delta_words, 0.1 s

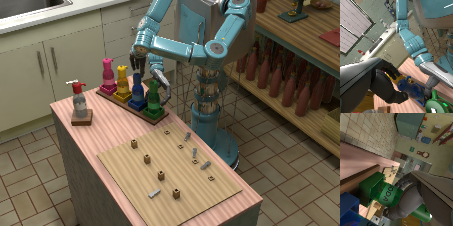R -66 1126 1460, -47 42 -78, 86 -1 -51, 67, tips 15 6 124, 21 88 126, 4 88 125. L -135 1007 1517, -1 100 -1, 44 -1 -90, 48, tips 16 -13 124, 24 -76 126, 6 -76 126. Base. Camera 2098, 0 63 77, 100 0 0

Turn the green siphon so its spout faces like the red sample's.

R right 0 close 1t500500500i500500500m500500500 L right 26 up 11 near 21 ccw 3 close 1t500497500i500499500m500499500
